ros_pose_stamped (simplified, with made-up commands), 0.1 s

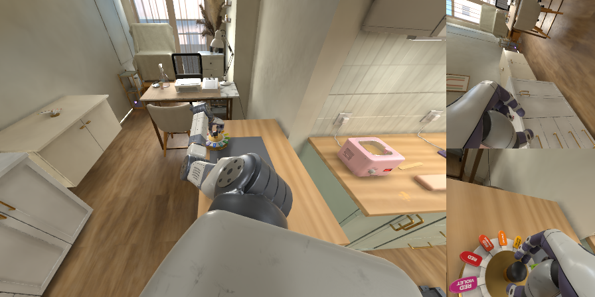R 345 -790 90, 1 0 -100, -41 -91 -1, 39, tips 14 19 125, 23 73 125, 6 74 126, -10 41 62, -22 40 55. L 480 339 324, 55 15 -82, -35 93 -6, 12, tips 15 -28 125, 16 -66 126, 7 -43 74, -10 -40 66, -22 -39 59. Base. Head -73 42. Camera 75 -80 640, 22 -71 -67, -96 -29 0
right_pose: {position: {x: 0.3449, y: -0.7904, z: 0.0902}, orientation: {x: -0.978, y: 0.209, z: -0.003, w: 0.003}}
right_gripper: {position: 0.0392}
right_thumb: {thumb_x: 0.0145, thumb_y: 0.0194, thumb_z: 0.1245}
right_index: {index_x: 0.0233, index_y: 0.0730, index_z: 0.1251}
right_middle: {middle_x: 0.0061, middle_y: 0.0742, middle_z: 0.1256}
right_ring: {ring_x: -0.0100, ring_y: 0.0411, ring_z: 0.0616}
right_little: {little_x: -0.0216, little_y: 0.0398, little_z: 0.0554}
left_pose: {position: {x: 0.4802, y: 0.3393, z: 0.3241}, orientation: {x: -0.180, y: 0.938, z: 0.023, w: 0.297}}
left_gripper: {position: 0.0117}
left_thumb: {thumb_x: 0.0154, thumb_y: -0.0278, thumb_z: 0.1249}
left_index: {index_x: 0.0156, index_y: -0.0662, index_z: 0.1257}
left_middle: {middle_x: 0.0066, middle_y: -0.0429, middle_z: 0.0739}
left_ring: {ring_x: -0.0101, ring_y: -0.0398, ring_z: 0.0658}
left_little: {little_x: -0.0215, little_y: -0.0387, little_z: 0.0591}
base: {forward: 0.0000, left: 0.0000, turn_left: 0.000}
head: {pan: -1.272, tilt: 0.733}

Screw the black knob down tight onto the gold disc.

right_pose: {position: {x: 0.3439, y: -0.7914, z: 0.0912}, orientation: {x: -0.998, y: -0.059, z: 0.000, w: -0.002}}
right_gripper: {position: 0.0389}
right_thumb: {thumb_x: 0.0141, thumb_y: 0.0191, thumb_z: 0.1246}
right_index: {index_x: 0.0232, index_y: 0.0732, index_z: 0.1251}
right_middle: {middle_x: 0.0061, middle_y: 0.0738, middle_z: 0.1257}
right_ring: {ring_x: -0.0101, ring_y: 0.0407, ring_z: 0.0636}
right_little: {little_x: -0.0215, little_y: 0.0399, little_z: 0.0570}
left_pose: {position: {x: 0.4801, y: 0.3391, z: 0.3242}, orientation: {x: -0.180, y: 0.937, z: 0.023, w: 0.297}}
left_gripper: {position: 0.0116}
left_thumb: {thumb_x: 0.0152, thumb_y: -0.0273, thumb_z: 0.1248}
left_index: {index_x: 0.0155, index_y: -0.0660, index_z: 0.1256}
left_middle: {middle_x: 0.0066, middle_y: -0.0430, middle_z: 0.0741}
left_ring: {ring_x: -0.0102, ring_y: -0.0396, ring_z: 0.0652}
left_little: {little_x: -0.0212, little_y: -0.0387, little_z: 0.0591}
base: {forward: -0.0001, left: 0.0000, turn_left: 0.000}
head: {pan: -1.269, tilt: 0.733}
